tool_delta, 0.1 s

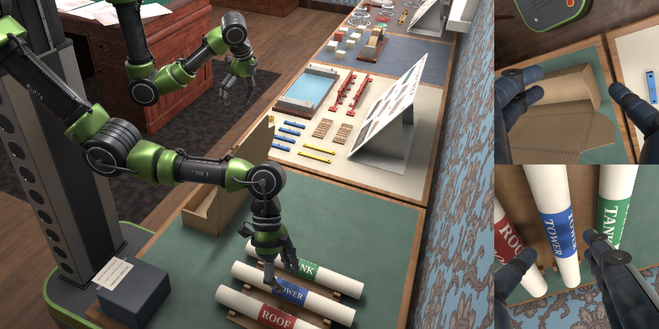R 105 750 562, 38 92 3, 43 -21 88, 48, tips 0 -50 146, 12 15 157, -12 15 157. L -25 641 1137, -21 95 -22, 75 30 58, 66, tips 0 42 145, 12 -41 147, -12 -41 147. Base. Camera 843, 1 62 78, 100 -2 0

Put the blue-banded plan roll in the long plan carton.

R503492533500500500499t500500500i500500500m500500500 L500500500500500500501t500500500i500500500m500500500 B500500500
